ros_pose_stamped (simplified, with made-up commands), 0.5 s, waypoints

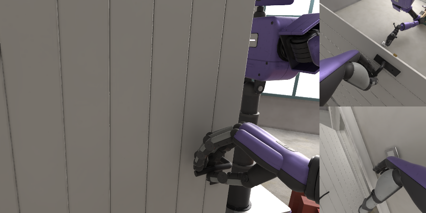R 626 -59 1105, 33 85 -41, 92 -18 35, 168, tips 26 -18 216, 37 182 218, 7 183 219, -22 184 213, -49 181 180. L 707 706 1022, 48 -59 -65, -9 70 -70, 5, tips 27 -67 216, 37 -95 218, 7 -102 218, -22 -95 213, -48 -99 191. Camera 1041 1206 1347, -32 -91 -26, -95 32 5
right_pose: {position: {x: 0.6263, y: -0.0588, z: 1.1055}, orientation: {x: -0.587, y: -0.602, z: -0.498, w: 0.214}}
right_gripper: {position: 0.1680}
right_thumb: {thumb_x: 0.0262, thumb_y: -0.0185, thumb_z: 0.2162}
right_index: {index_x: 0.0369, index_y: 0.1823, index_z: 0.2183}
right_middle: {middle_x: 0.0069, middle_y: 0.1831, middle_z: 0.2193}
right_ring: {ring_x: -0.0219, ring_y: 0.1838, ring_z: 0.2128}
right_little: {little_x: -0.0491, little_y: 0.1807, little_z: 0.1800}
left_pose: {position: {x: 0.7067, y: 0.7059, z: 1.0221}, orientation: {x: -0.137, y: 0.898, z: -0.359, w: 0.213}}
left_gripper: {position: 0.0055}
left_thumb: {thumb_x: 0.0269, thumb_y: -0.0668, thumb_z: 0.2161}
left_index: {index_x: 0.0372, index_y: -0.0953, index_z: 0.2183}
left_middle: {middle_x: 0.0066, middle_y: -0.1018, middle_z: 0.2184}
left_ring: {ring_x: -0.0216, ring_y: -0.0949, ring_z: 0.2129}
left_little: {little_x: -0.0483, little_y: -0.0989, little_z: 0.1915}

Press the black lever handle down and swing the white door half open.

right_pose: {position: {x: 0.6268, y: -0.0584, z: 1.1052}, orientation: {x: -0.586, y: -0.602, z: -0.498, w: 0.215}}
left_pose: {position: {x: 0.7090, y: 0.7086, z: 1.0228}, orientation: {x: -0.139, y: 0.900, z: -0.355, w: 0.212}}
left_gripper: {position: 0.0000}
left_thumb: {thumb_x: 0.0303, thumb_y: -0.0896, thumb_z: 0.2081}
left_index: {index_x: 0.0353, index_y: -0.0831, index_z: 0.2133}
left_middle: {middle_x: 0.0070, middle_y: -0.0940, middle_z: 0.2155}
left_little: {little_x: -0.0483, little_y: -0.0998, little_z: 0.1915}
